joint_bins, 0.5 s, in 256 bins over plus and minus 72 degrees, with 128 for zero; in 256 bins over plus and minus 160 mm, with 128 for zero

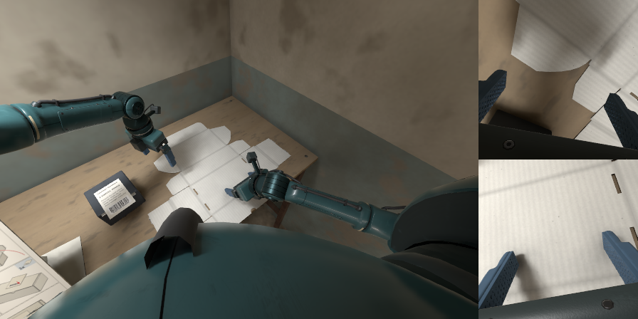R joints 14 36 -52 109 11 -52 35, 445 -111 19, 61 28 -74, 42 -91 0, 94. L joints 86 19 -115 60 103 -64 -3, 573 141 88, 1 -5 -100, -67 -74 3, 110. Torso joints 469. Base. Camera 102 -19 591, 61 -16 -78, -25 -97 0

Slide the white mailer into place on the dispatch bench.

118 126 127 138 115 123 134 219 128 128 128 128 128 128 128 255 128 128 128 128
